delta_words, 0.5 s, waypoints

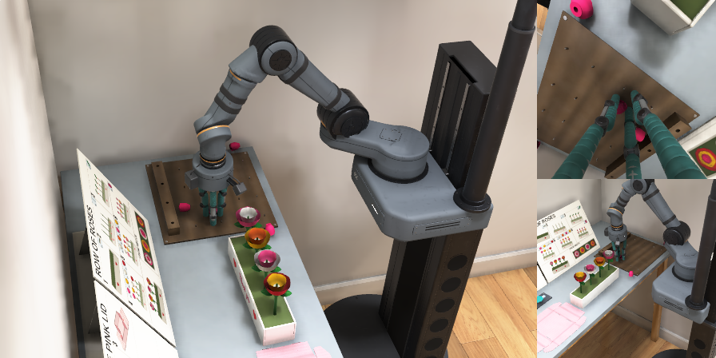R -85 1315 1456, 0 99 11, 7 11 -99, 27. Base. Camera 1332, 3 63 77, 100 -5 0

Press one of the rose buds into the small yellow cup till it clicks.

R right 5 up 27 near 4 tipnear 9 tipright 1 close 2 B500500500
